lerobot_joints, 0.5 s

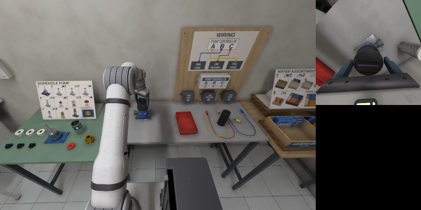R joints 93 47 73 0 60 29, 25 -654 150, 0 0 -100, 85 -53 0, 93. Torso joints 509. Base. Head -91 41. Camera -78 66 749, -2 -75 -66, -100 2 0
{"j1.pos": 93.1, "j2.pos": 46.7, "j3.pos": 73.4, "j4.pos": 0.1, "j5.pos": 60.1, "j6.pos": 28.6, "grip.pos": 84, "t1.pos": 509.3, "forward.pos": 0.0, "left.pos": 0.0, "turn_left.pos": 0.0, "pan.pos": -91.2, "tilt.pos": 41.2}

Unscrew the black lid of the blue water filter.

{"j1.pos": 93.1, "j2.pos": 46.7, "j3.pos": 73.4, "j4.pos": 0.1, "j5.pos": 60.2, "j6.pos": 24.8, "grip.pos": 66, "t1.pos": 509.3, "forward.pos": -0.2, "left.pos": -0.1, "turn_left.pos": 0.0, "pan.pos": -91.2, "tilt.pos": 41.2}
